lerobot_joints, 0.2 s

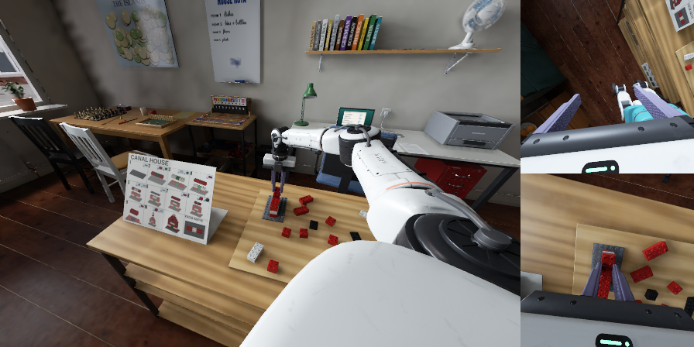R joints 89 65 -106 53 -80 77 50, 479 -600 101, 0 0 -100, -89 -45 0, 25. L joints -14 141 46 94 142 -102 38, 358 257 494, 0 0 -100, 0 -100 0, 128. Torso joints 389. Base. Head -49 33. Camera 128 -68 599, 55 -64 -55, -76 -65 0
{"right_j1.pos": 89.1, "right_j2.pos": 64.9, "right_j3.pos": -105.9, "right_j4.pos": 53.1, "right_j5.pos": -80.3, "right_j6.pos": 76.6, "right_j7.pos": 50.2, "right_grip.pos": 19, "left_j1.pos": -13.9, "left_j2.pos": 140.7, "left_j3.pos": 46.0, "left_j4.pos": 94.5, "left_j5.pos": 142.1, "left_j6.pos": -102.4, "left_j7.pos": 38.3, "left_grip.pos": 100, "t1.pos": 389.5, "forward.pos": 0.0, "left.pos": 0.0, "turn_left.pos": 0.0, "pan.pos": -49.3, "tilt.pos": 33.1}

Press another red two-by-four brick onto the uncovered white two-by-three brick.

{"right_j1.pos": 89.2, "right_j2.pos": 65.1, "right_j3.pos": -105.9, "right_j4.pos": 53.5, "right_j5.pos": -80.4, "right_j6.pos": 76.5, "right_j7.pos": 50.4, "right_grip.pos": 0, "left_j1.pos": -13.9, "left_j2.pos": 140.7, "left_j3.pos": 46.0, "left_j4.pos": 94.5, "left_j5.pos": 142.1, "left_j6.pos": -102.4, "left_j7.pos": 38.3, "left_grip.pos": 100, "t1.pos": 389.5, "forward.pos": -0.1, "left.pos": 0.0, "turn_left.pos": 0.0, "pan.pos": -49.2, "tilt.pos": 33.1}
